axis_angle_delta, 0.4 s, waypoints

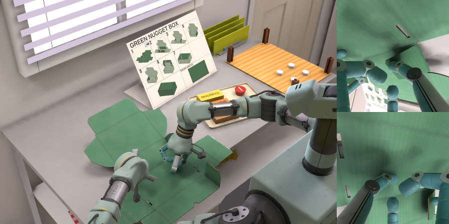R 536 -29 16, 0 34 -94, 35 88 32, 10, tips 0 1 146, 17 10 109, -16 9 108. L 591 84 43, 47 -46 -76, 23 89 -39, 10, tips 0 -1 146, 16 -10 109, -16 -10 108. Base. Camera -269 710 1164, 58 -52 -63, -66 -75 0

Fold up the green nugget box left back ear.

right position: -0.2 -0.2 -0.7; rotation: -0.75 0.66 0.11 0.6; gripper: 2.0; thumb: 0.0 -1.8 0.7; index: 0.0 0.0 0.0; middle: -0.1 0.0 0.1
left position: 0.6 -1.0 -1.3; gripper: 1.0; thumb: 0.0 0.1 0.1; index: 0.1 0.1 0.1; middle: 0.0 0.0 0.0
base: 0.0 0.0 0.0
